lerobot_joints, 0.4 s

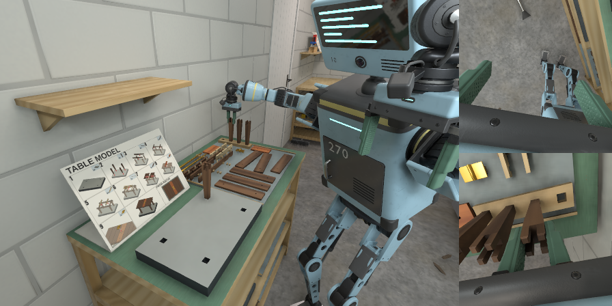R joints 135 105 -104 71 -100 99 -74, 225 -777 159, 0 0 -100, 64 -77 0, 26. L joints 150 55 -94 98 120 -116 49, 400 318 440, 0 0 -100, 0 -100 0, 110. Torso joints 469. Base. Camera 795 536 621, -36 -83 -43, -92 39 1
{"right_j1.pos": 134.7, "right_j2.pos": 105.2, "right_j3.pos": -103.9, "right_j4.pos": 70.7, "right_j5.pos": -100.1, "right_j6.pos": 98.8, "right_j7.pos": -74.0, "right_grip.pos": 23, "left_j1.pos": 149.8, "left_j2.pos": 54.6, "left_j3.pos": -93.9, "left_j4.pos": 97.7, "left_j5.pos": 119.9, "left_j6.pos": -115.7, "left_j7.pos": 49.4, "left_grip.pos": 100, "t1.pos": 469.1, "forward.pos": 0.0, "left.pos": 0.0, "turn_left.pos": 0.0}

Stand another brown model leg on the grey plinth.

{"right_j1.pos": 134.4, "right_j2.pos": 104.6, "right_j3.pos": -101.1, "right_j4.pos": 70.5, "right_j5.pos": -100.8, "right_j6.pos": 101.2, "right_j7.pos": -74.0, "right_grip.pos": 14, "left_j1.pos": 149.8, "left_j2.pos": 54.7, "left_j3.pos": -93.9, "left_j4.pos": 97.7, "left_j5.pos": 119.9, "left_j6.pos": -115.7, "left_j7.pos": 49.3, "left_grip.pos": 100, "t1.pos": 469.1, "forward.pos": 0.0, "left.pos": 0.0, "turn_left.pos": 0.0}
